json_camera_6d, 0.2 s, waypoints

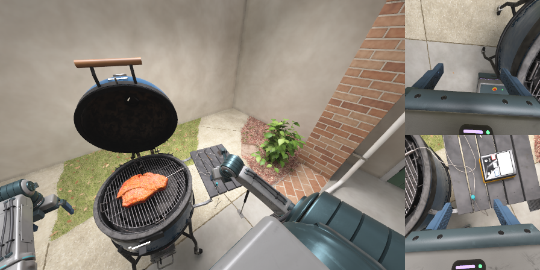R 91 217 705, -11 47 88, 97 -14 20, 80. L -650 368 590, 0 82 58, 83 -33 46, 110. Camera 713, 0 -81 -58
{"right": {"position": [0.091, 0.217, 0.705], "rotation": [-0.220, -0.871, 0.439, 0.969, -0.142, 0.203], "gripper": 0.080}, "left": {"position": [-0.650, 0.368, 0.590], "rotation": [-0.564, -0.479, 0.673, 0.826, -0.326, 0.461], "gripper": 0.110}}

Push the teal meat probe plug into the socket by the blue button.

{"right": {"position": [0.091, 0.238, 0.720], "rotation": [-0.220, -0.870, 0.441, 0.969, -0.143, 0.202], "gripper": 0.080}, "left": {"position": [-0.651, 0.390, 0.606], "rotation": [-0.564, -0.479, 0.672, 0.826, -0.326, 0.460], "gripper": 0.110}}
